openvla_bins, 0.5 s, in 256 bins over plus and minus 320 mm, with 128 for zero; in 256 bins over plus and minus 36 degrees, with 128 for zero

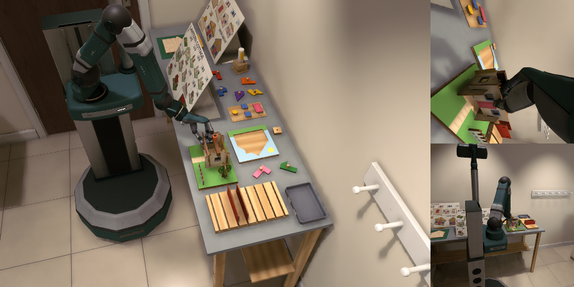R -44 -13 1562, 26 93 27, 96 -29 5, 1, tips 15 37 125, 21 54 126, 3 54 126. Base. Camera 2072, 1 -65 -76

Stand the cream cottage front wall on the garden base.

128 131 131 154 156 132 0 128 128 128 128 128 128 128 128 128 128 128 128
